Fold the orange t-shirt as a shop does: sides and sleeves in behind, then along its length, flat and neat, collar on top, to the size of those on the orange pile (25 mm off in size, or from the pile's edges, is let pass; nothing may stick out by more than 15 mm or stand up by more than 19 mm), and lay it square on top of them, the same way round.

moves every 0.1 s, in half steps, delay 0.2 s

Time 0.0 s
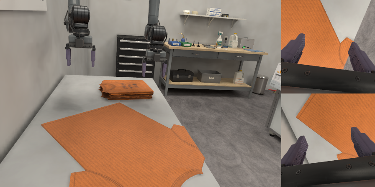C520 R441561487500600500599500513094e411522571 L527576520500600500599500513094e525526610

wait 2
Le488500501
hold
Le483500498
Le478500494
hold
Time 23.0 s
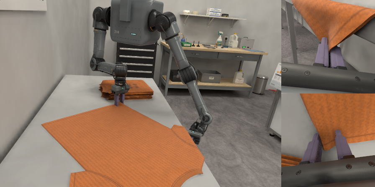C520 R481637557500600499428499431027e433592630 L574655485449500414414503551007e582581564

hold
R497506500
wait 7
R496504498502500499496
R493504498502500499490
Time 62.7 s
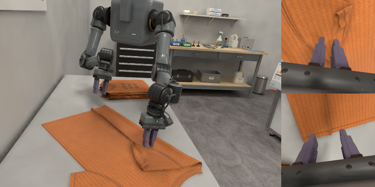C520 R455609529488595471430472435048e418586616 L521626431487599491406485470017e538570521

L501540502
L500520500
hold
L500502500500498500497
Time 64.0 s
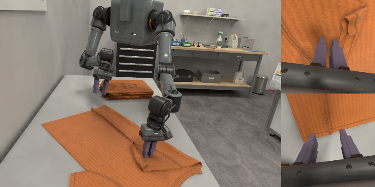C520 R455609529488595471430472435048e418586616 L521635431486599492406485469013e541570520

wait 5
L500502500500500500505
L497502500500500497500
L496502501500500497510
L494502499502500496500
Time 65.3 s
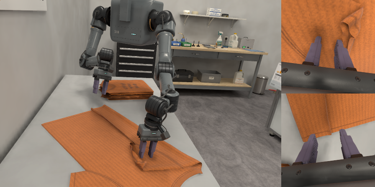C520 R455609529488595471430472435048e418586616 L520635431491599493406489469030e540568519

L493502498500500497510
L490502497500500497500
L490502497502500496511
L488502497
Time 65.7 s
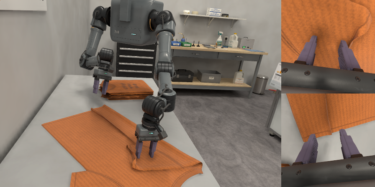C520 R455609529488595471430472435048e418586616 L518635430493600494405492469047e540567518

L488502497500500497510
L488502497
L490502497502500499511
L489502496
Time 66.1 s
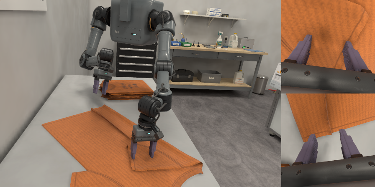C520 R455609529488595471430472435048e418586616 L516635430496600495405494469068e538565516

L488502497499500498511
L488502497499500498500
L489502499
hold
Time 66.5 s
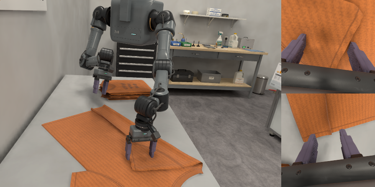C520 R455609529488595471430472435048e418586616 L513635429497600495405496469090e537563514

hold
hold
R498490501 L498480497495500496500
R500478503 L497458492488502491500
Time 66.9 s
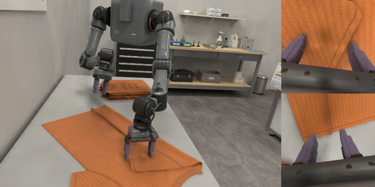C520 R455609529488595471430472435048e418586616 L513635429497600495405496469090e536563514

R498470501 L492440483479504489500
R498468501 L484430472473506488500
R500470503 L467430457471506489500
R498474504e499498496 L452434444471508492504
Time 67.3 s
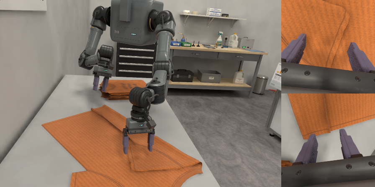C520 R455603529488595471430472435048e417584614 L511623425505598481404500472090e538567518

R497476502 L445436439470510493500
R498476501 L446440443468512494500
R498476501 L451444449468512494500
R498478504 L456448456468512494500
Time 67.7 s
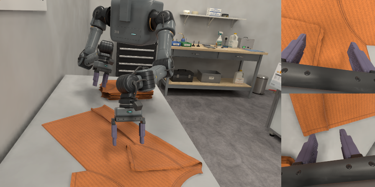C520 R454597530488595471430472435048e416584612 L499609412508590458402500480090e538561513

R500484503 L467460467474510495500e510492493
R498490501 L477474480480506497500
L488488491489504499500
hold
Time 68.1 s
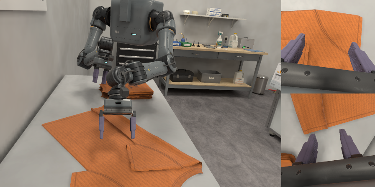C520 R454594530488595471430472435048e416583610 L491600405508580440401500486094e539558510

L502500499
hold
hold
L504500499
L510500500500498500500 B501499498
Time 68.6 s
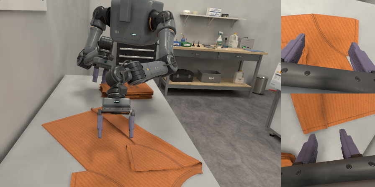C520 R454594530488595471430472435048e416583610 L491599404508579439401500487094e540558510

L517500502 B501499495
L520500503500498500500 B501499493
L530500502500496500500 B502499492
L536500500500494500500 B502499491
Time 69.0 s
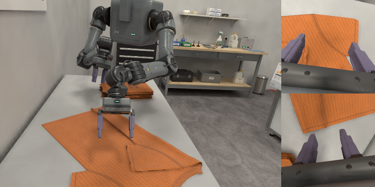C520 R452594531488595472429472436048e415583611 L491599404508579439401500487094e540559510

L540500499 B502498489
L545500503500496500500 B503498487
L549500505500494500500 B503498486
L554500501500494500500 B503497484
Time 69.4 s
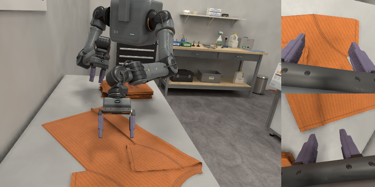C520 R448594532487595472427472438048e413583613 L492599404508579439401500487094e541561509

L561500501500492500500 B503496483
L565502503500492500500 B504496482
R500500500 L568502503500492500500 B504497481
L572500502500492500500 B504497480
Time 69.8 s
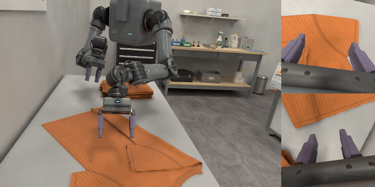C520 R441594534486595473424472442048e411583617 L492599405508579439401500487094e540563509

L575500503500492500500 B504496479
L576500504500490500500e534514522 B504496478
L576500504502490499500 B504496477
L579502505502492499500 B505496477
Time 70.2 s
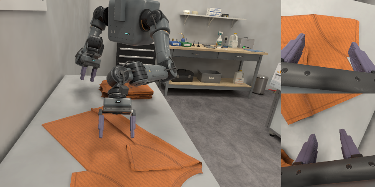C520 R434594537484595474420472447048e409583622 L492599404508579439401500487094e539566509

L584500504500490500500 B505496476
L584500504500490500500 B505496476
L583500506500490500500 B505496476
L582500505500490500500 B505496477
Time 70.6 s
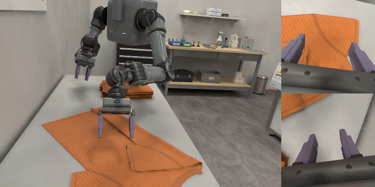C520 R425594541482595475416472453048e407583628 L491599404508579439401500487094e537568509

L582500505500490500500 B505496477
L580500506500492500500 B505496477
L579500505500492500500e530512525 B505496477
L576500504500490500500 B504497478
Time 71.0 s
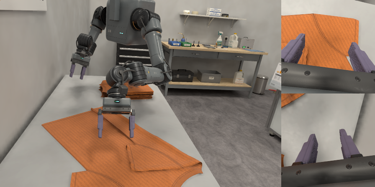C520 R416594545480595476413472459048e405583633 L491599405508579439401500487094e535570510

L573502507500490500500 B504497479
L572500505500492500500 B504497480
L566500504500492500500 B504497481
L562500505502492499500 B504497482
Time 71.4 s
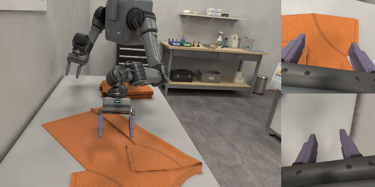C520 R409594550479595478411472465048e403583638 L492599405508579439401499487094e531572512

L559500505502494499500 B504497483
L555500503500494500500 B504497484
L550500502500494500500 B503497485
L544500501500494500500 B503498487
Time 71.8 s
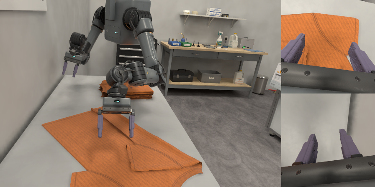C520 R403594554477595479409472470048e402583642 L491599405508579439401500487094e528573513

L540500502 B502499489
L534500502499496498500 B502499491
L528500501499496498500e507504510 B502498492
L521502501 B501499493
